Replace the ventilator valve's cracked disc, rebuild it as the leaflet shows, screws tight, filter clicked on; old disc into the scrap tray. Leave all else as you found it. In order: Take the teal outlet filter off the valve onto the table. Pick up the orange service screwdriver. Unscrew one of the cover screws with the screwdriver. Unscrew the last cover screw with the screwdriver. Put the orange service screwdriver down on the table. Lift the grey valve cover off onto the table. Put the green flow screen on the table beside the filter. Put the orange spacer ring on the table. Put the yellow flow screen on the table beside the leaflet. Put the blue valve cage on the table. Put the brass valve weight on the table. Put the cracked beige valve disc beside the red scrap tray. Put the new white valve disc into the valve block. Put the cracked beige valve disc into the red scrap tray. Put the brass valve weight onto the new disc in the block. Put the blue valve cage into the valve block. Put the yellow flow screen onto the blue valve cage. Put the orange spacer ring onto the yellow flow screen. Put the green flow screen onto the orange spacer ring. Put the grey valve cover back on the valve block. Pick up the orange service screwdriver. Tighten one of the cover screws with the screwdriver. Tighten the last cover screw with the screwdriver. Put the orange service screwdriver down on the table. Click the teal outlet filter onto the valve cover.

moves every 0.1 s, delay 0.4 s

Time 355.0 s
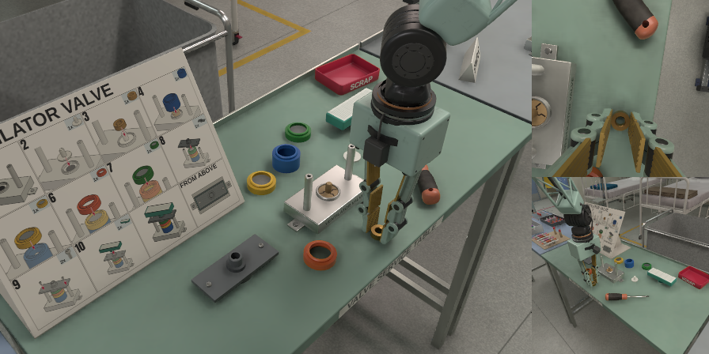C541 R553676424500600500570500429027e628501408

hold
hold
hold
hold
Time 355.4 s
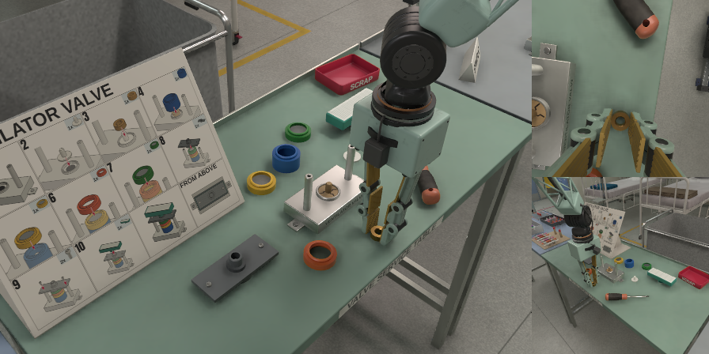C541 R553676424500600500570500429028e628501408

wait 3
R500492500
R498483502500500500486
R491471510
R481467519
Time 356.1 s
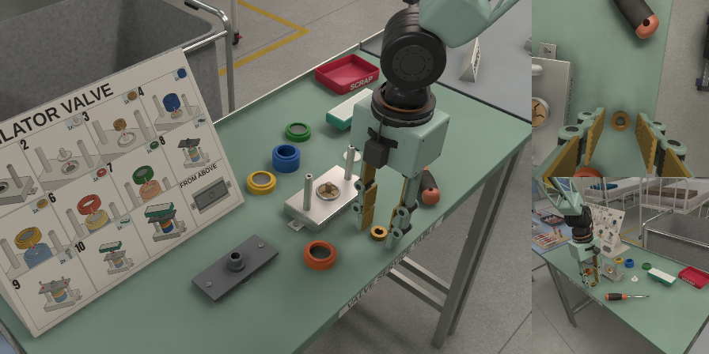C541 R553676424500600500570500429048e627501408

R471470530
R466478535
R466490537
R470496532
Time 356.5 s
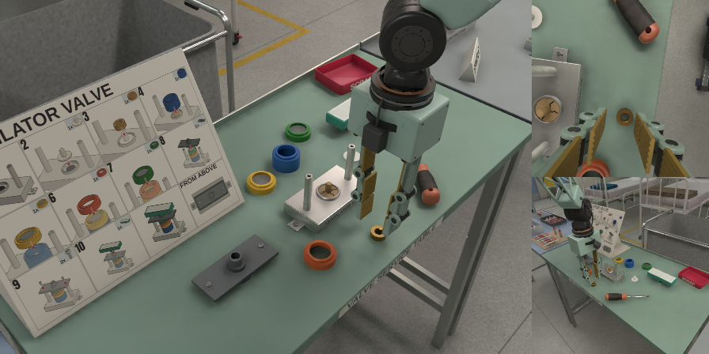C541 R549666427500600500570500429034e631498409

R478500524
R486501515
R493500507
hold
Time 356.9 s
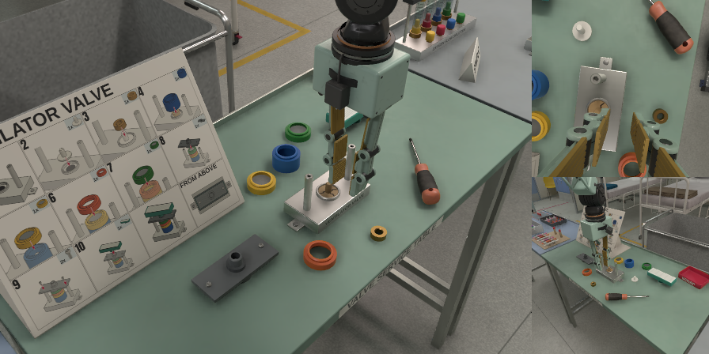C541 R536659441501600499570499429034e627505416

hold
hold
R500505499
R500509499
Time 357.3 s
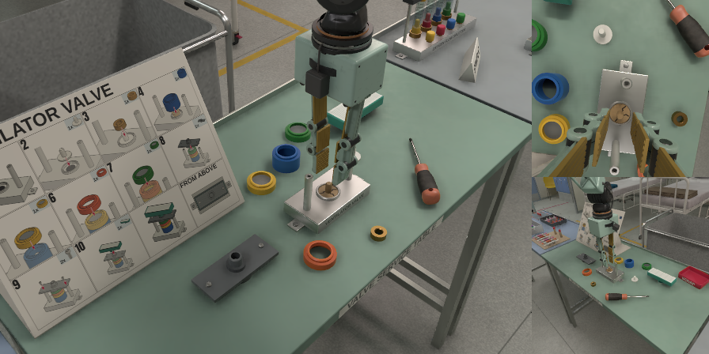C541 R532660445500600499570499429034e625508418

R500516500
R500518500
R500516500
R500510500
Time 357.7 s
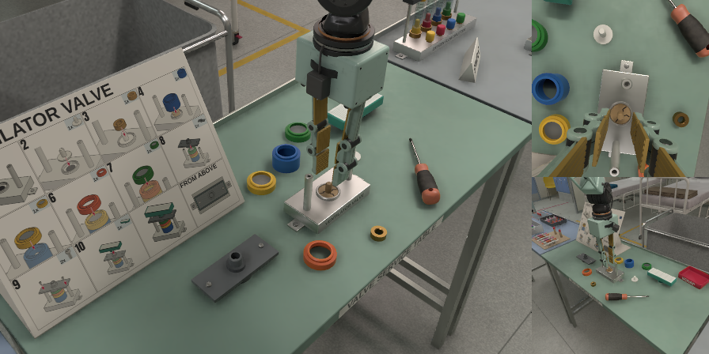C541 R532661445500600500570500429034e625508418

R500503500
hold
hold
R500500500500500500466
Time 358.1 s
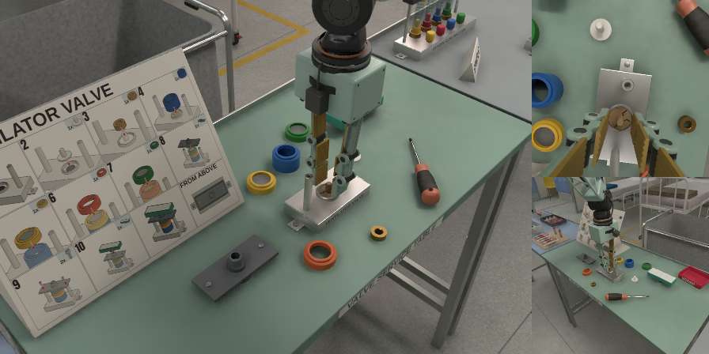C541 R532667445500600500570500429034e622512419

hold
hold
hold
hold
hold
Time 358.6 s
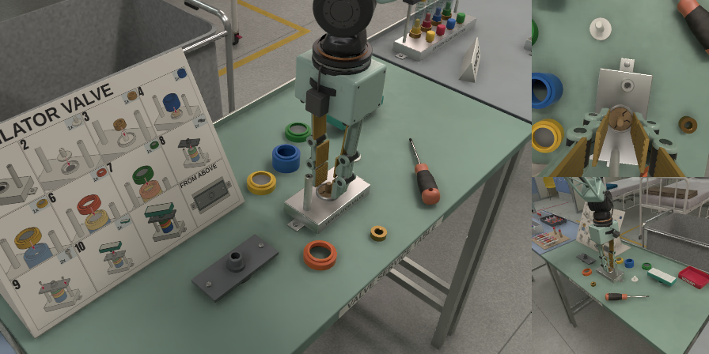C541 R532668445500600500570500429030e622512419

hold
hold
R500496500
R500492500
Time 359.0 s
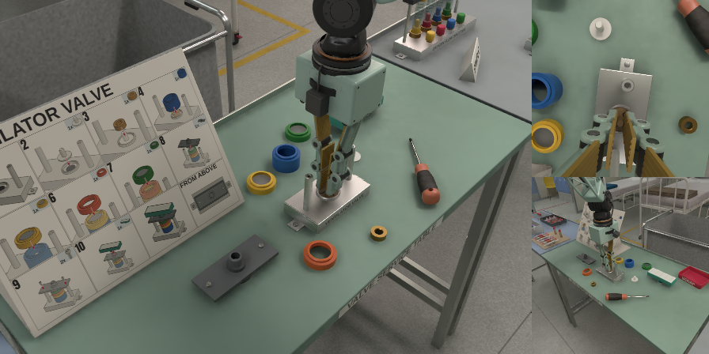C541 R532668445500600500570500429010e622512419

R500487500
R499486500
R500487500
R500491500
hold
R500499500
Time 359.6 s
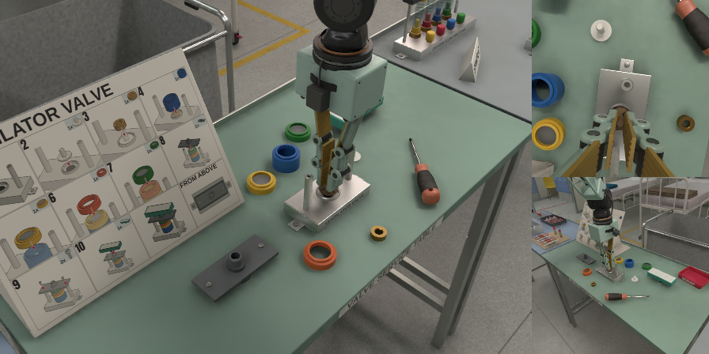C541 R532664445500600500570500429010e624509418

hold
hold
R500492502
R501481505
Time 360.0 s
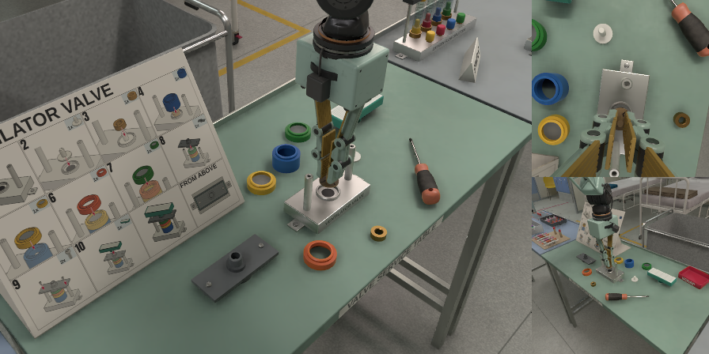C541 R532661445500600500570500429010e625508418

R503465511
R505458518
R508467531
R511482544
R512498553
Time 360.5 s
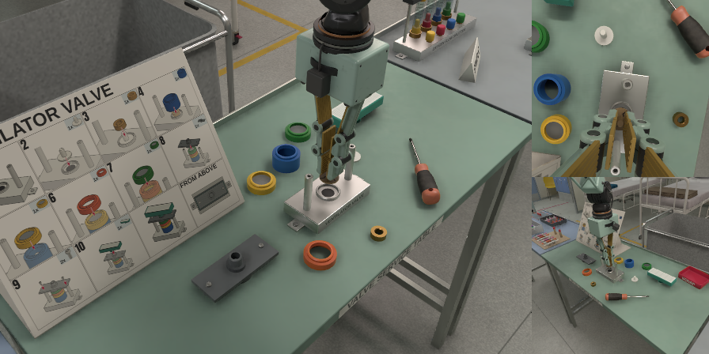C541 R532656446500600500570500429010e628504418

R514505557
R514510558
R515510558
R514509558
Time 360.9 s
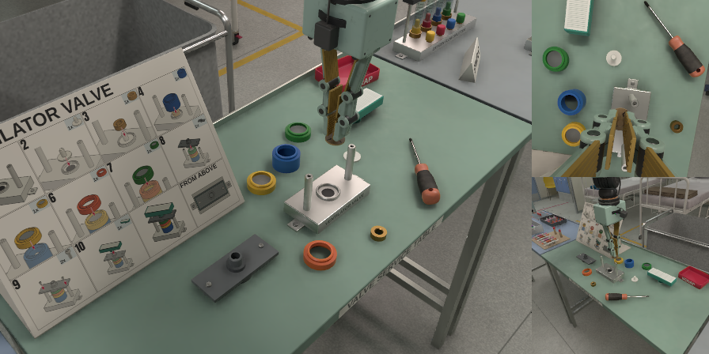C541 R536644460500600500570500429010e633502427

R514510558
R514510557
R514510557
R514510558
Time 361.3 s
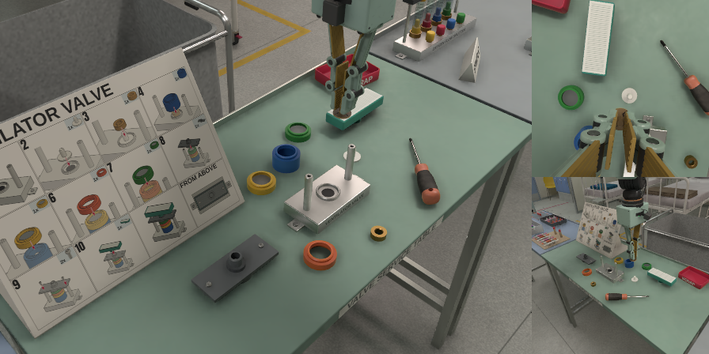C541 R542647484500600498570499429010e635507441

R514510558
R514510557
R514509557
R514510558
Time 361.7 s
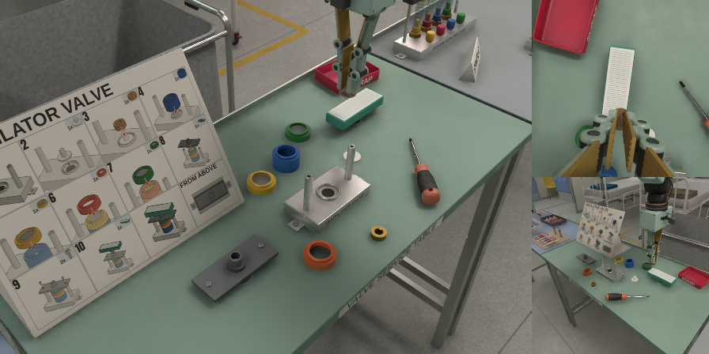C541 R547651508500600498570499429010e637515455

R514511557
R513510557
R513510557
R514510557
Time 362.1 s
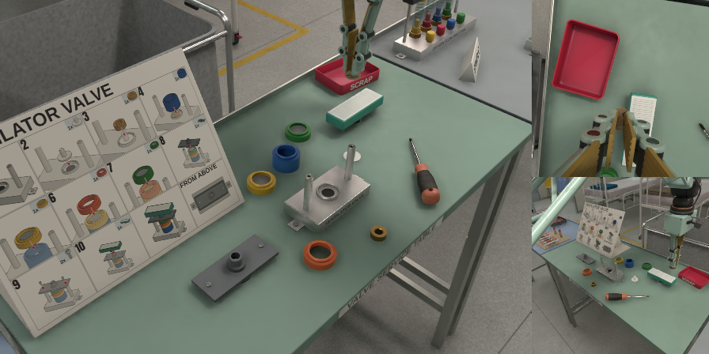C541 R553655531500600498570499429010e639525469

R513511556
R512513551
R509518542
R505524525
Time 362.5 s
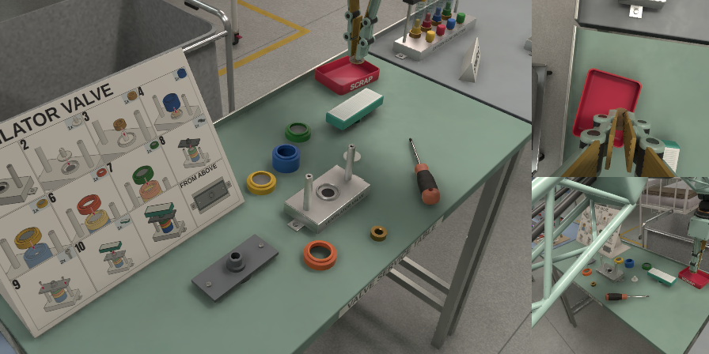C541 R558659555501600498570498429010e642540483

R501527510
R500522501
R499515499
hold
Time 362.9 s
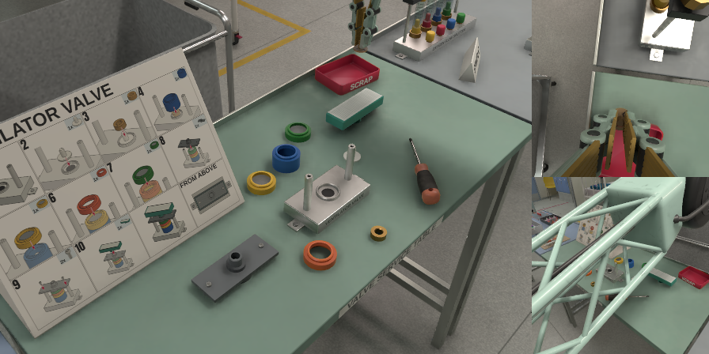C541 R563665574500600498570499429010e644558493

hold
R500500500
hold
hold
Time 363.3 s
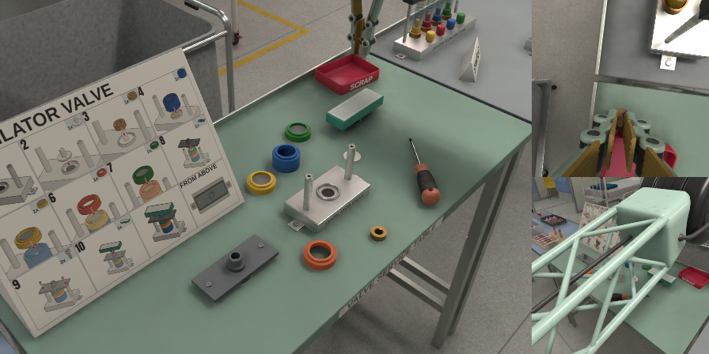C541 R563673576500600500570500429010e643560493

hold
R500500499500500500523
hold
R500500500
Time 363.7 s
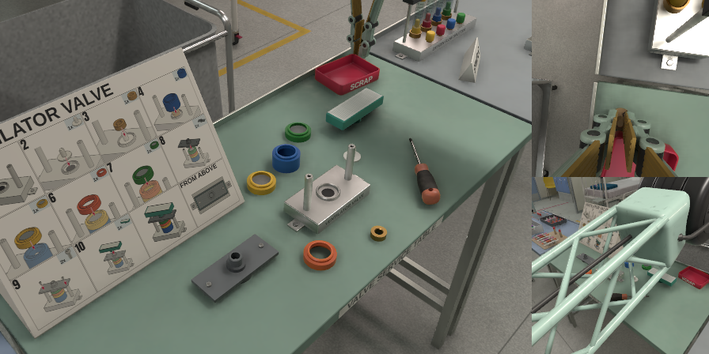C541 R563673576500600500570500429010e643560493

hold
hold
hold
hold
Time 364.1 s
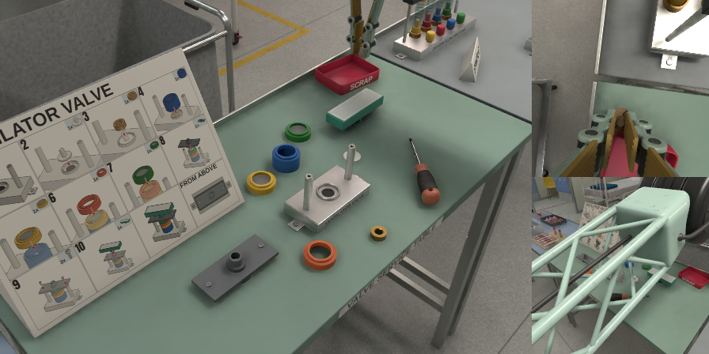C541 R563673575500600500570500429028e643560493

hold
R500492500
R500483498
R498477490
R496478479
R493485464
R492492451
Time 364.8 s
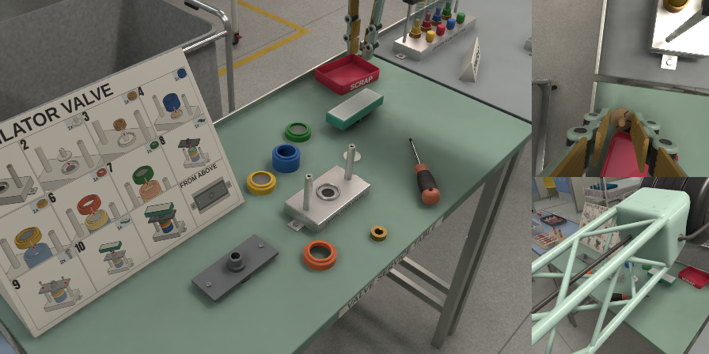C541 R563672576500600500570500429034e643558493

R490498443
R491498442
R491497443
R491497443
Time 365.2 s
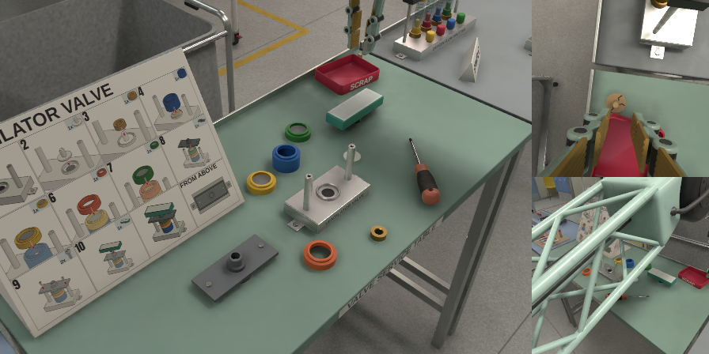C541 R561664565499600500570500429034e643542485

R491498444
R490498443
R490498443
R490498443
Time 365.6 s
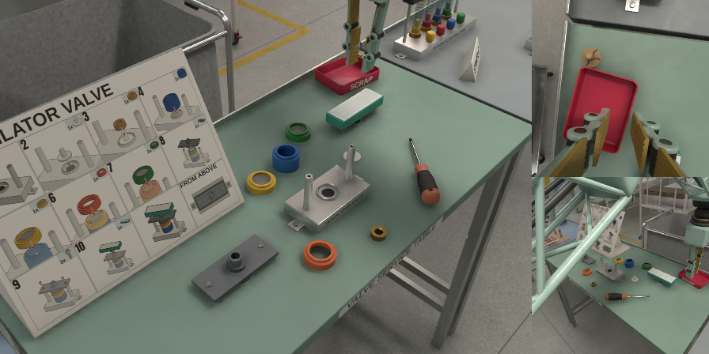C541 R558664541499600501570501429034e640526471

R490498443
R491498443
R491498444
R491498445
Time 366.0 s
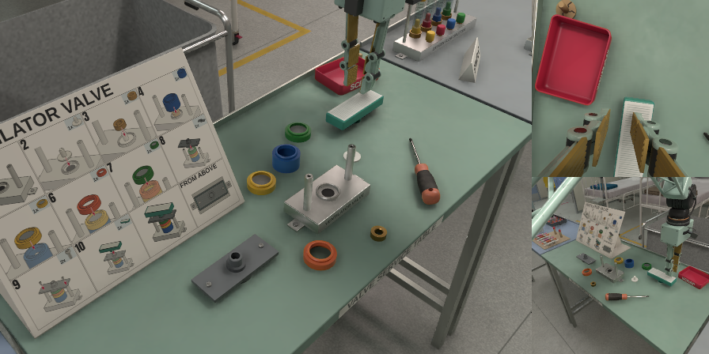C541 R554663518499600501570501429034e637516458

R491502451
R493507459
R495510474
R497510485
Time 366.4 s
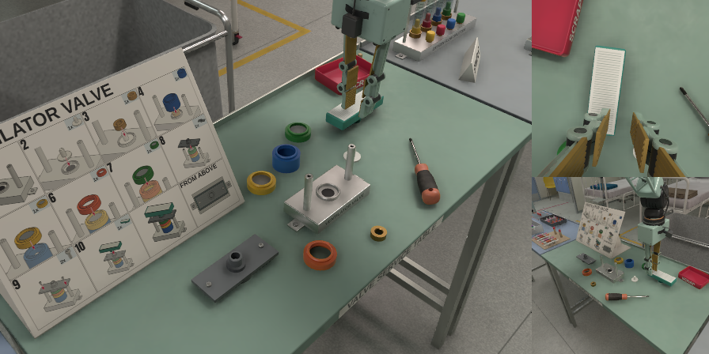C541 R550662494500600501570501429034e635509444

hold
R500503499
hold
R500500500
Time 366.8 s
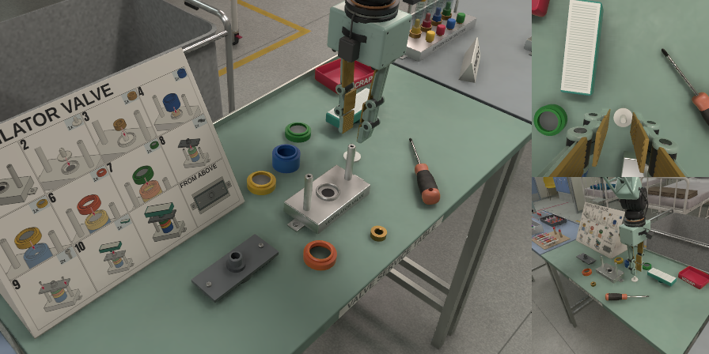C541 R548665479500600501570501429034e632509438

hold
hold
R500504500
R500509499
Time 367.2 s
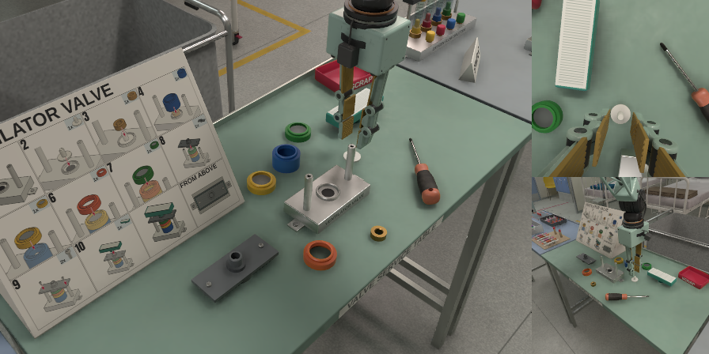C541 R548666479500600500570500429034e632509438

R500516499
R500518499
R500515500
R500509500
R500504500
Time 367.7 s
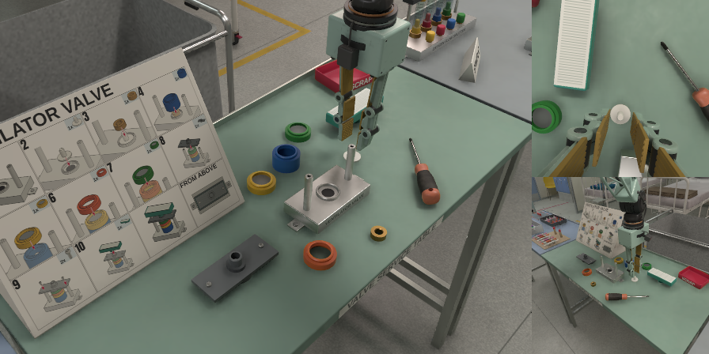C541 R548668478500600500570500429034e631511439

hold
hold
R500500500500500500466
hold
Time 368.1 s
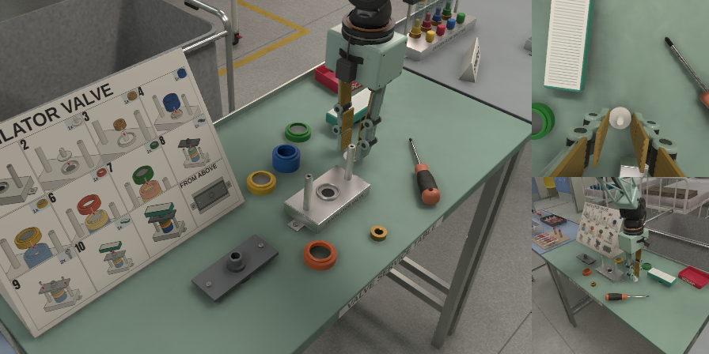C541 R548674478500600500570500429034e629513439

hold
hold
hold
hold
hold
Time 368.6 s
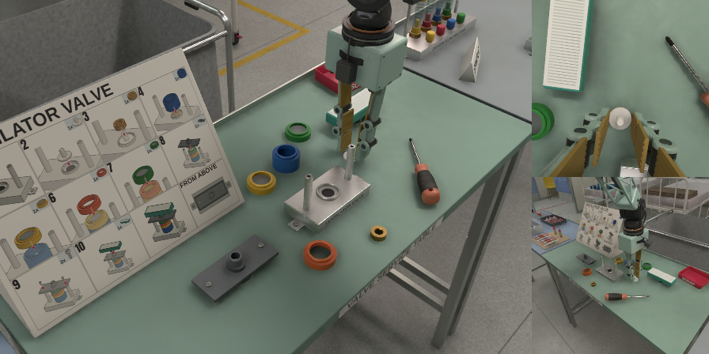C541 R548674478500600500570500429028e629513439

hold
hold
hold
R500492500
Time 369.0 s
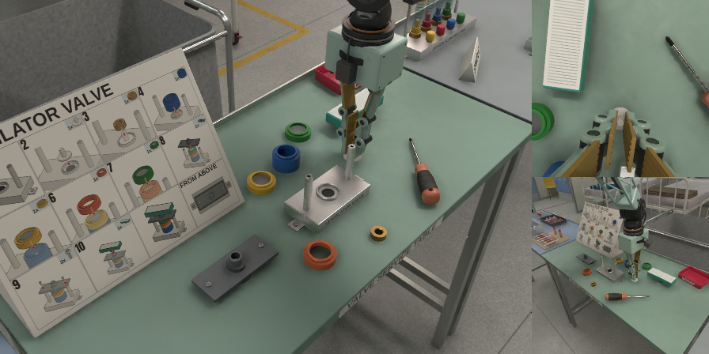C541 R548674478500600500570500429010e629513439

R499482498
R496468491
R492458484
R490452478
R488452475
R488460475
R488469474
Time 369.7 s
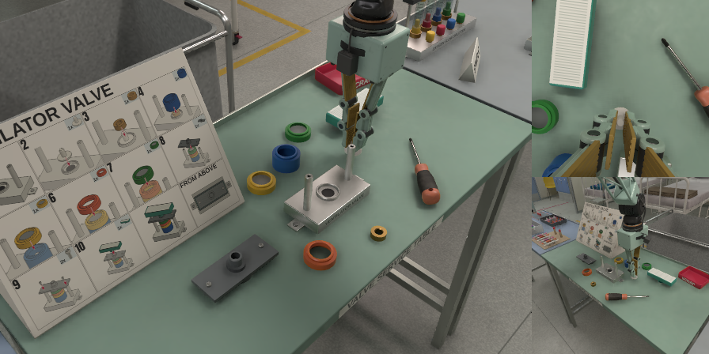C541 R547665476499600500570500429010e632507436

R485485468
R481499461
R480517460
R483531465
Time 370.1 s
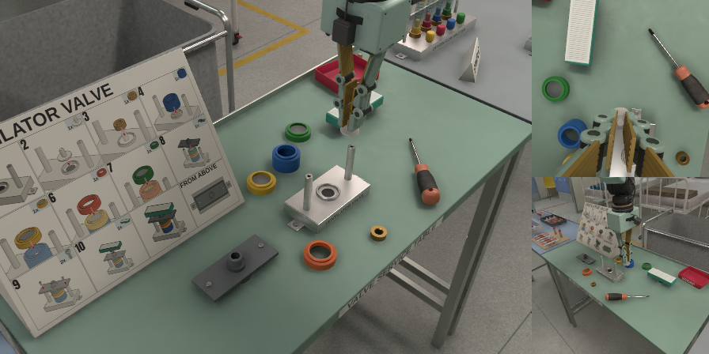C541 R542647466500600501570501429010e635499427

R489540476
R493540486
R497530494
R498519497
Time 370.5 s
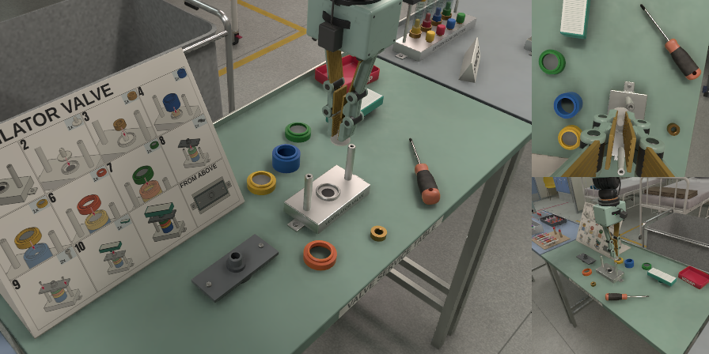C541 R535648451501600501570500429010e629503419

R500508498
hold
hold
hold
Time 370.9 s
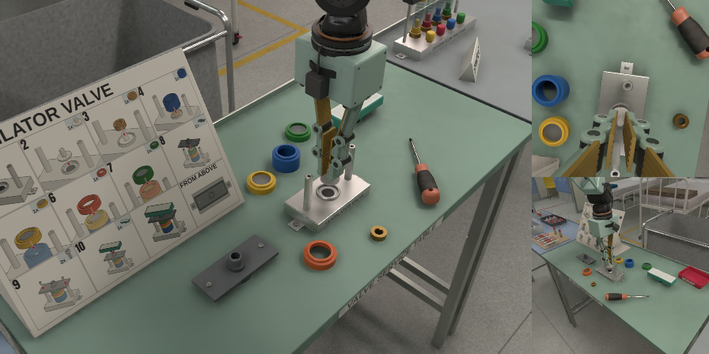C541 R532662445501600500570499429010e624509418

R500505500
R500510499
R500512500
R500510500
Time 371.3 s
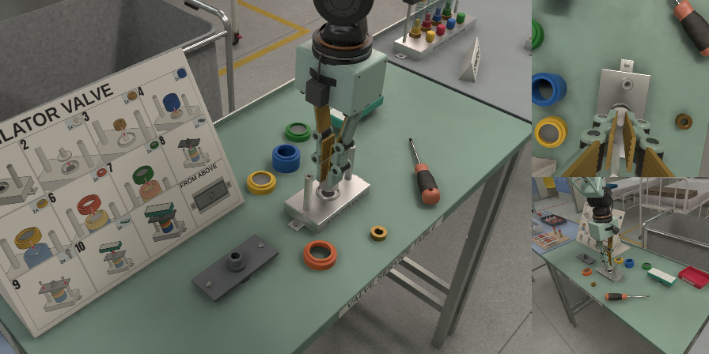C541 R532663445500600500570500429010e624509418

R500505500
hold
hold
R500501500500500500524
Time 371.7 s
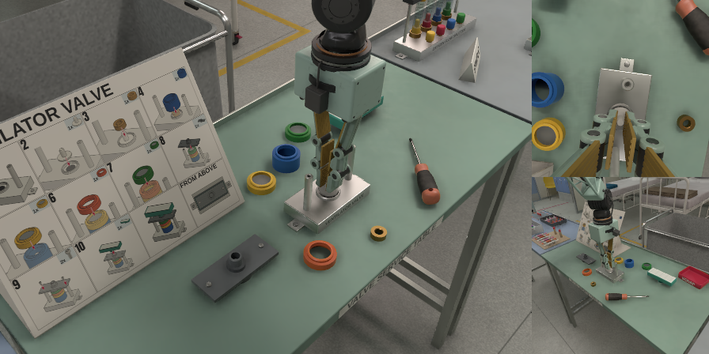C541 R532667445500600500570500429010e622512419

hold
hold
hold
hold
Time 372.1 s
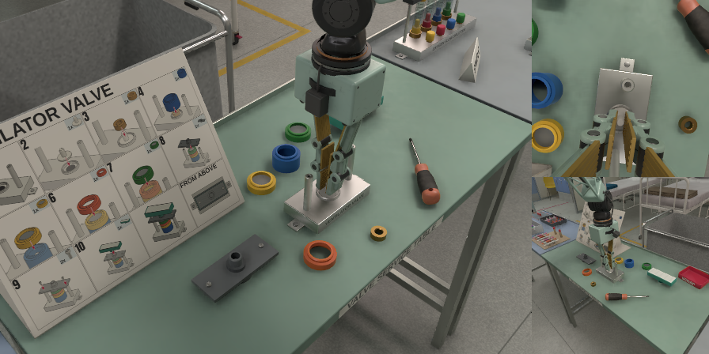C541 R532668445500600500570500429010e622512419

hold
hold
hold
R500491500
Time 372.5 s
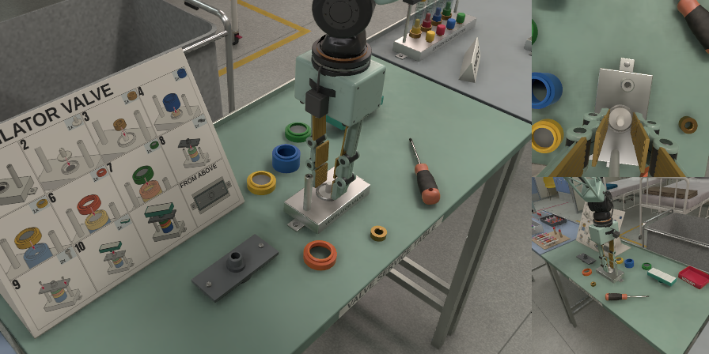C541 R532668445500600500570500429035e622512419

R500480501
R501463505500496500500
R503454513500492500500
R507457527500483500500
R511468540500474499500
R513486550500468499500
R513498554500465499500
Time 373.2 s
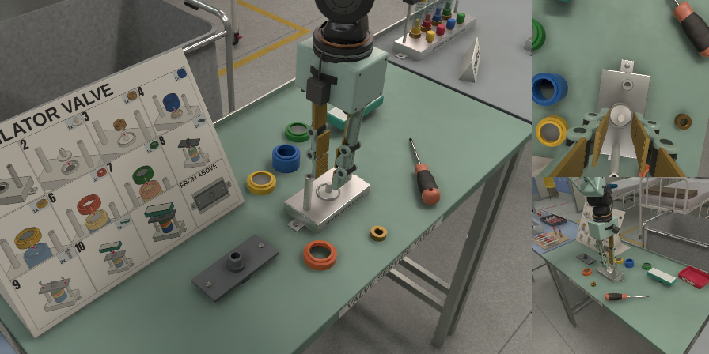C541 R532658446500600500573500432035e627505418

R515505555500464499500
R514509555500464500500
R514508555500465500500
R514510555501465500500
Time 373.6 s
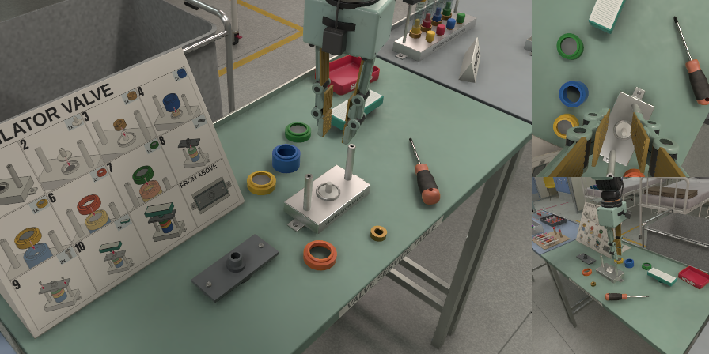C541 R537646463500600500593500463035e632503428

R514510555501464500500
R514509554502464501500
R514509554502465501500
R514509554502465500500
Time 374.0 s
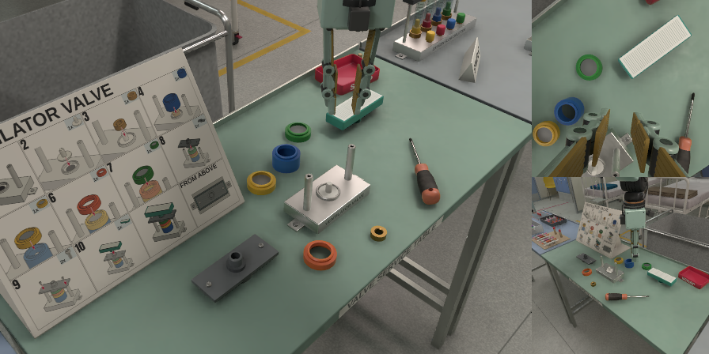C541 R542649486500600499599500514035e634508442

R514509554501465500500
R513510555501464500500
R514509555501464501500
R514509556502463501500
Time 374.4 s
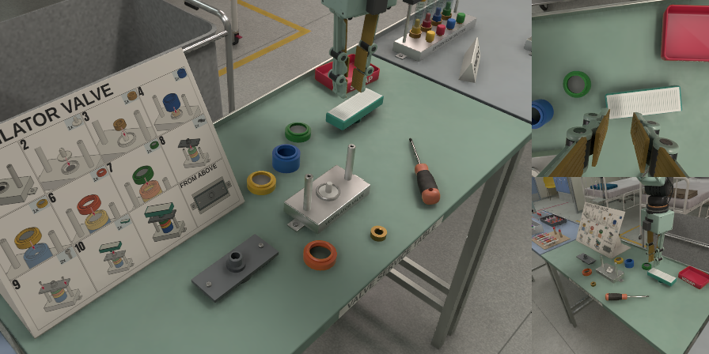C541 R548653508500600499580501561035e637515455

R514510557502463501500
R514510557502463500500
R515510557501463500500
R514510557501463501500
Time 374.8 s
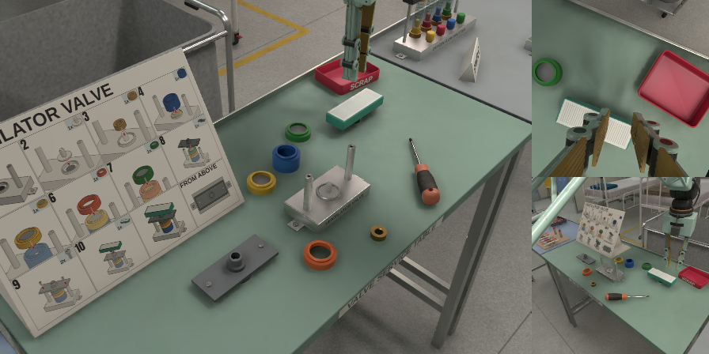C541 R553657530500600498539501592035e639525468

R513510555502464501500
R512509551502467501500
R510508540502473501500
R507506528502482500500
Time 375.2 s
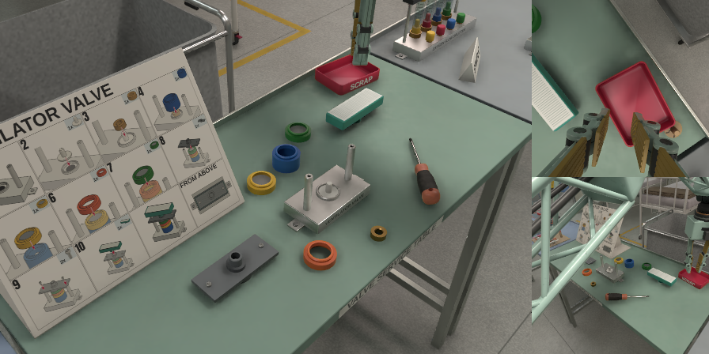C541 R559660554501600498486502599035e642539482

R503503515502490500500
hold
R500501501501499500500
hold
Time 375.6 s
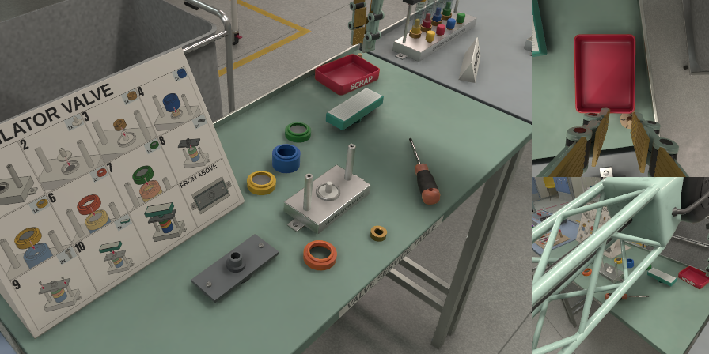C541 R564664573500600498446501584035e644554492

hold
R499505500
R499510501
R499518501
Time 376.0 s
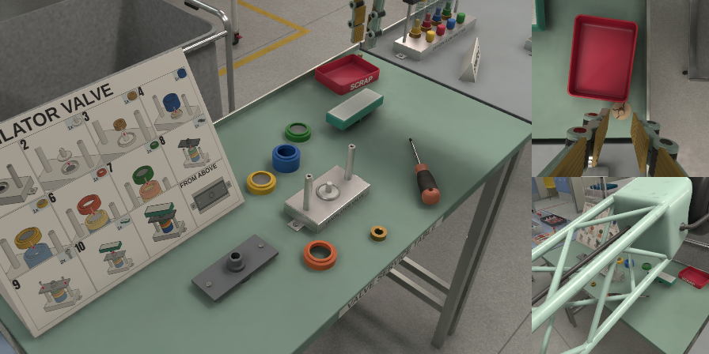C541 R565664575500600499441501581035e644555493

R500521500
R500518500
R500512500
hold
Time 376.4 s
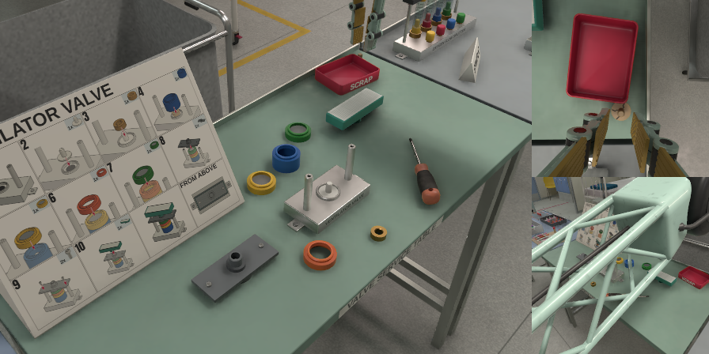C541 R564667576500600500441500581035e644557493

hold
R500500500
R500500500500500500466
hold
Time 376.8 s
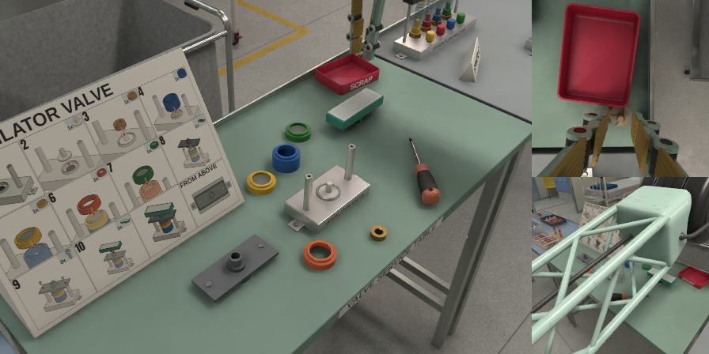C541 R564674576500600500441500581035e643559494

hold
hold
hold
hold
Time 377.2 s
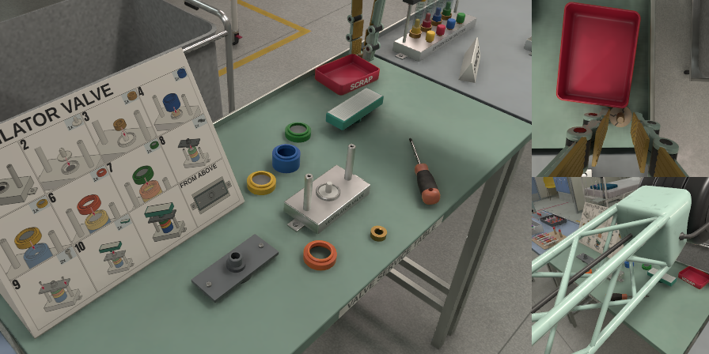C541 R564674576500600500441500581035e643559494

hold
hold
R501495500
R502489501
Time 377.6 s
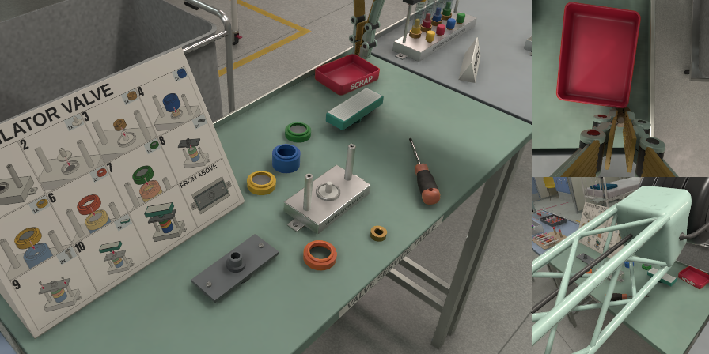C541 R564674576500600500441500581010e643559494

R502479501
R501475501
R500477500
R500485500
R500494500
